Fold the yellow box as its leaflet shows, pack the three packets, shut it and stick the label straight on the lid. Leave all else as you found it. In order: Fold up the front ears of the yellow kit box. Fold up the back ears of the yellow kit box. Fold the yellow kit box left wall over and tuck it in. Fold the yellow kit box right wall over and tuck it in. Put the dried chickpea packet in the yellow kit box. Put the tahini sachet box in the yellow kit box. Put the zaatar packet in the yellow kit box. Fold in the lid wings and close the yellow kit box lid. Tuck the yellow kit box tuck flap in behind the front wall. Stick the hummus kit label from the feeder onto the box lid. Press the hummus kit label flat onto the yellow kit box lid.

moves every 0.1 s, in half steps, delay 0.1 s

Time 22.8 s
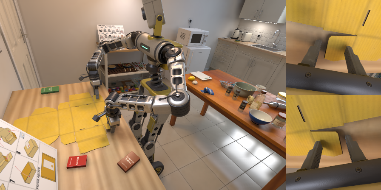C532 R433651473512597478455525586050e430586557 L470651402489597522455475586050e544580370

R511464480497500497490 L491464521503500503490
R516460471 L485462530
R522468458500500500492 L478468540502500499490
R527484450 L473482548
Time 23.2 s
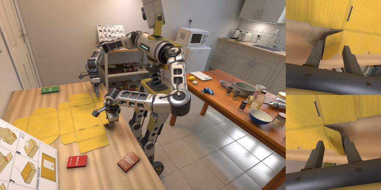C532 R436644468514595473456531585040e429586555 L468645408485595527456469584041e543580370

R529498445 L471498555
R529516445 L471516555
R526530448 L472528551
R521538461 L479538539e466518517
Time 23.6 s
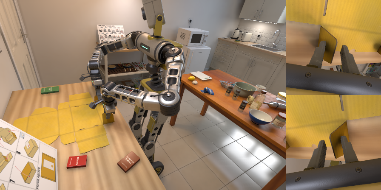C532 R443644455514595473456530585032e429589540 L461644421486595528456469584033e531584374

R514538477498500501500 L489540524
R507526491 L496524510
R502506499499500503500 L499506503498500501500
R496484506499500509500 L501486493492500506500
